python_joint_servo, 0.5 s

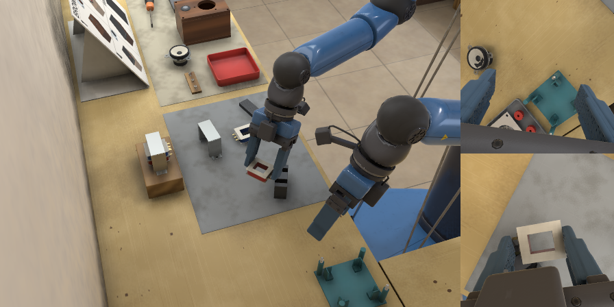R joints -12 7 86 7 -68 -17, 556 -85 76, 39 20 -90, 47 -88 0, 58. L joints -7 8 104 0 -87 121, 563 152 181, 42 -6 -91, -84 -41 -36, 94. Torso joints 792. Camera 943 532 908, -30 -61 -73, -88 47 -2
right.servo_j([-0.216, 0.115, 1.505, 0.124, -1.181, -0.291])
right.gripper.move(0.058)
left.servo_j([-0.131, 0.132, 1.822, 0.001, -1.518, 2.112])
left.gripper.move(0.094)
torso.move(0.792)

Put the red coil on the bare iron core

right.servo_j([-0.184, 0.067, 1.571, 0.319, -1.307, -0.795])
right.gripper.move(0.051)
